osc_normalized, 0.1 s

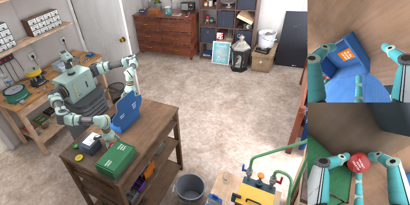R 624 -267 868, 0 0 -100, -41 91 0, 50, tips 0 -31 146, 27 16 146, -31 18 146. L 506 126 951, 0 -24 -97, 4 97 -24, 114, tips 0 65 147, 56 -32 146, -56 -32 147. Base. Camera 1627 -947 2053, -51 62 -60, 83 55 -13

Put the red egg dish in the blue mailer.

[-0.004, 0.002, 0.099, 0.000, 0.000, 0.000, 0.51, 0.000, 0.000, 0.000, 0.000, 0.000, 0.000, 0.000, 0.000, 0.000, 0.000, 0.000, 0.000, 0.000, 0.000, 0.000, -0.60, 0.000, 0.000, 0.000, 0.000, 0.000, 0.000, 0.000, 0.000, 0.000, 0.000, 0.000, 0.000]
